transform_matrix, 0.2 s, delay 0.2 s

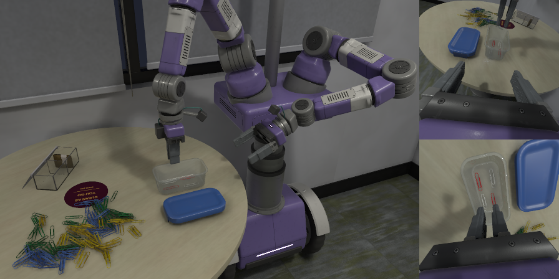R 232 -469 106, 0 0 -100, 100 -3 0, 17. L 260 -247 95, 0 -91 -42, -100 0 0, 94. Camera 1109 -701 690, -80 32 -50, 37 93 0
right matrix: 0.032 0.999 0.001 0.232 0.999 -0.032 -0.001 -0.469 -0.001 0.001 -1.000 0.106; gripper: 0.017
left matrix: 0.002 -1.000 0.004 0.260 -0.423 -0.004 -0.906 -0.247 0.906 0.001 -0.423 0.095; gripper: 0.094

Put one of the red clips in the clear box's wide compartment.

right matrix: 0.022 1.000 0.001 0.240 1.000 -0.022 -0.001 -0.480 -0.001 0.001 -1.000 0.058
